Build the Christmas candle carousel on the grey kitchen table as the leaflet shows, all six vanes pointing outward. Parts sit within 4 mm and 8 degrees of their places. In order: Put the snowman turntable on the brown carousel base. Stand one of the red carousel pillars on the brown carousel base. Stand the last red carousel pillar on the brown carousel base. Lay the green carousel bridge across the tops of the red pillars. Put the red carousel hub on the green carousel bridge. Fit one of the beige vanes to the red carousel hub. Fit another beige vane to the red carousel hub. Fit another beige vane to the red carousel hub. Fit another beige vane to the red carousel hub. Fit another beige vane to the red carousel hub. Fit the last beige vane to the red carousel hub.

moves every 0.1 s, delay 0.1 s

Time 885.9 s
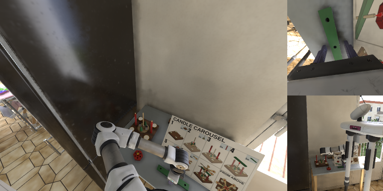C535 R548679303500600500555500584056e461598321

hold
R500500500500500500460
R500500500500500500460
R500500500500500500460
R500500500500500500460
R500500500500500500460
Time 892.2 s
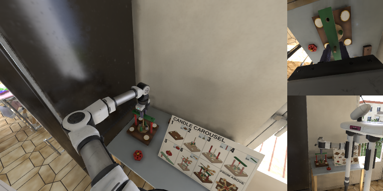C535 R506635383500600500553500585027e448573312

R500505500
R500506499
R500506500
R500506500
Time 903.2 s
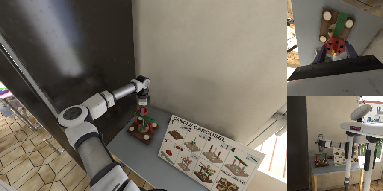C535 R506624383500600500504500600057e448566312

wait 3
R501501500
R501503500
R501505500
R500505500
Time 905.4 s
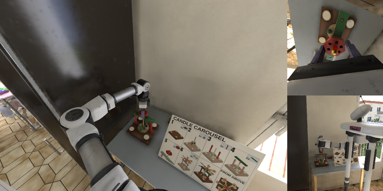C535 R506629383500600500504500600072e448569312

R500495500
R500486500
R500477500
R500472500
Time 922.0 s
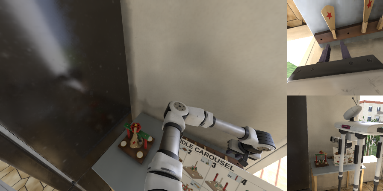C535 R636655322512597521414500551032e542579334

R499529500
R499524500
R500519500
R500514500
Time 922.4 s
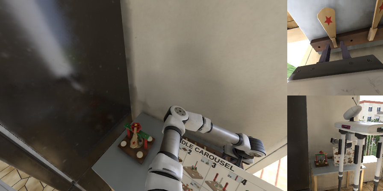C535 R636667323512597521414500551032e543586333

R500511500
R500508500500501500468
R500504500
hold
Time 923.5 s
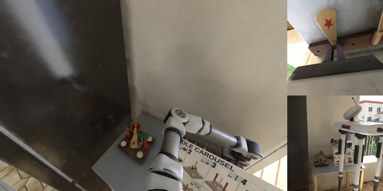C535 R636671323512597521414500552011e543589333

R500487500
R499479501
R497473501
R489463503500503500500
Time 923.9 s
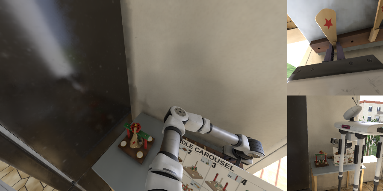C535 R636666323513597521414500552011e543586333

R479455505500507500500
R466454509500515500500
R455456513500523500500
R448461516499532500500
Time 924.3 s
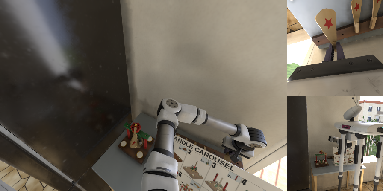C535 R627648325515597520421500561011e531575337

R444466517499539500500
R442470517500542500500e423495495
R441472518500542500500
R441474519499542500500
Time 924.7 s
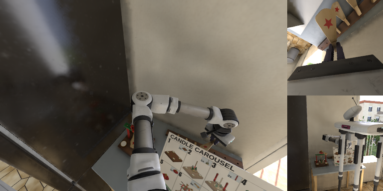C535 R603633332523597510463500593011e499568337

R440475520499543500500
R439476520500543500500
R438478520500543500500
R437480520500543500500
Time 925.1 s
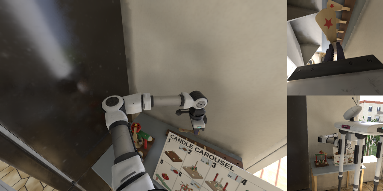C535 R578621341524597495525499597011e473570330

R435481521500542500500
R434484520500542501500
R433487519499543501500e478498484
R432490518499542501500e478478480
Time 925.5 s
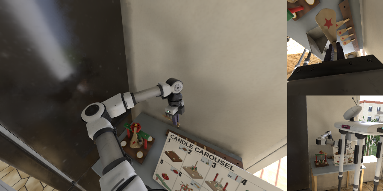C535 R550613349516597482577499564011e459572321

R431493518500540500500e478467476
R431498516500533500500e479462472
R433502514500525500500e480474473
R440506511500516500500e481492477
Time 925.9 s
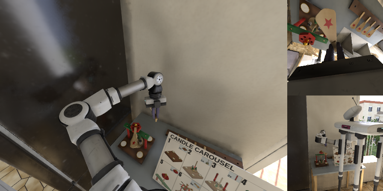C535 R521610357503597476599500512011e449561311

R449509508500508500500
R461511505
R473512502
R486513501
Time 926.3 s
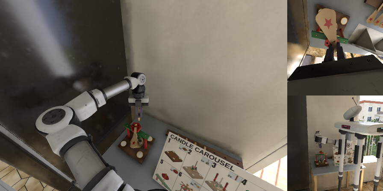C535 R498614360500597475600499497011e442560303

R496513501
R500509500
hold
R500500500
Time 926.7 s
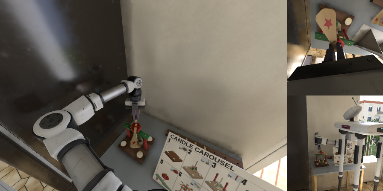C535 R495619360500597475600500497011e440563302

hold
hold
R500501500500501500500
R501502499
R501504499500501500500
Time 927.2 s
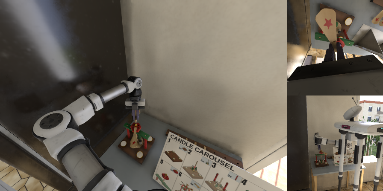C535 R495619361499597475600500496011e440563302

R500505500
R500506500
R500506500
R501506500
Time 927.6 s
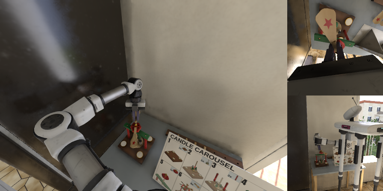C535 R495621360499597475600500496011e440564302

R501505500
R500505500
R500506500
R500506500
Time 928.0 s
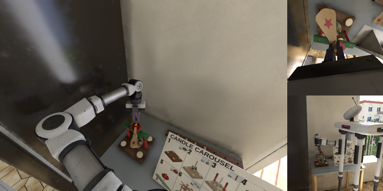C535 R495623360499597475600500496011e440565302

R500505500
R500503500
hold
hold
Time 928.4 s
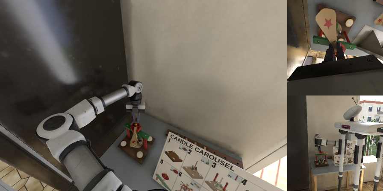C535 R495625360499597475600500495011e440566302

R500500500500500500514
R500500500500500500510
hold
hold
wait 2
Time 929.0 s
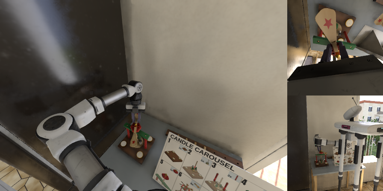C535 R495625360499597475600500495022e440566302

hold
hold
R500487500500500500511
R501474500
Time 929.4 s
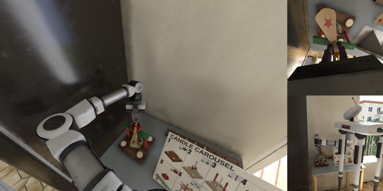C535 R495625360499597475600500495021e440566302

R509471501501501500500
R521477501
R537486504502503500500
R551495506503506500500
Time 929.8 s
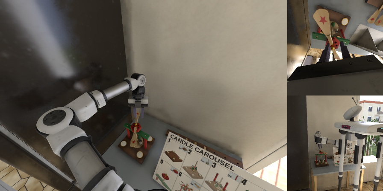C535 R501614361499597477600500494032e442561304

R561505508504510500500
R564514510505512499500
R563524510506512499500
R560531510506512498500
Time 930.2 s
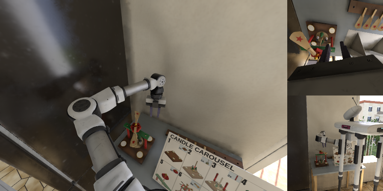C535 R527617364496599483598500479032e455561317

R558537508506513498500
R554542506506513498500
R551546502506512497500
R547549497506512497500
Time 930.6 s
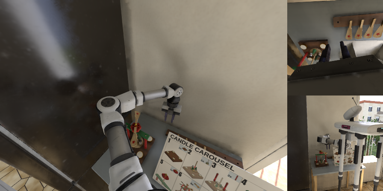C535 R552633367496600492592500461032e471569329

R541549491505510497500
R534547487504507497500
R524542487503504498500
R515536489
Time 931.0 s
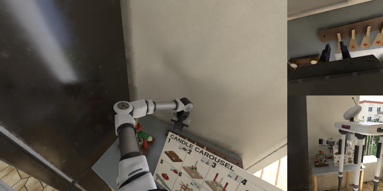C535 R568654363499600499586500449032e483579334

R507527494
R502518498
R500509500
hold
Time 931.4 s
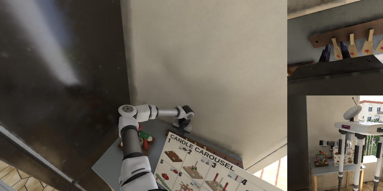C535 R571664361500600500586500449032e486585335

hold
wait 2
R499507500
R498513500
R499514500
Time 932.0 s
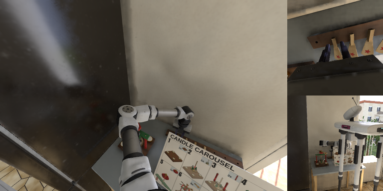C535 R571665361500600500586500449032e486586335

R499510500
R500508500
R500507500500500500468
hold
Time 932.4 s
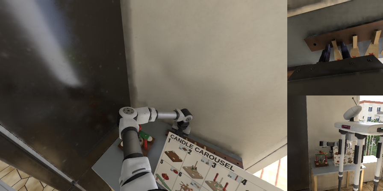C535 R571670361500600500586500449032e486589335

hold
hold
hold
hold
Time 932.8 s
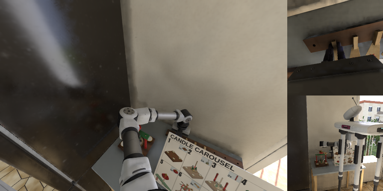C535 R571671361500600500586500449012e487589335

hold
hold
R500494500
R500487500
R500481500
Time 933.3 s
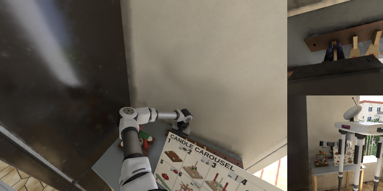C535 R571670361500600500586500449011e487589335

R499475501500499500500
R499463502500497500500
R499452504500494500500
R498443509500487500500
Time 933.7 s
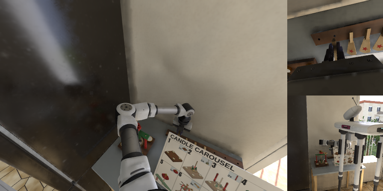C535 R571656361500600500587500452011e485583335

R496439514500479500500
R491439520499473500500
R485443524499471501500
R476450525500471501500
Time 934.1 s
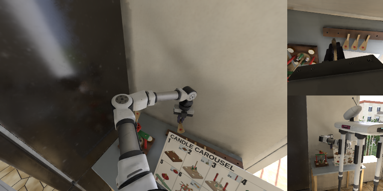C535 R568630368500600500598500483011e483569334

R467459522500472500500
R456469513500472500500
R447478503500472500500
R442485491500471500500
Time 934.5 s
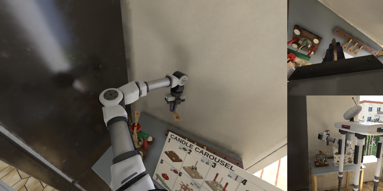C535 R552614376500600500597500525011e476560329

R440490480499470500500
R441493472499470501500
R444495466499471501500
R447497463500474501500
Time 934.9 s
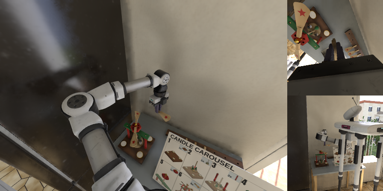C535 R526610367500600500576500565011e455555315

R451499463499478500500
R459504466499486500500
R467509471499493500500
R479517480500497500500
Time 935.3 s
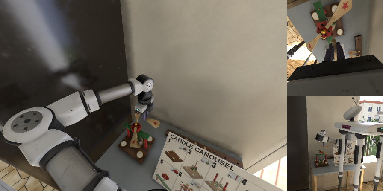C535 R506610352500600500556500583011e438552294

R488522488
R495521495
R499517499
R501509500
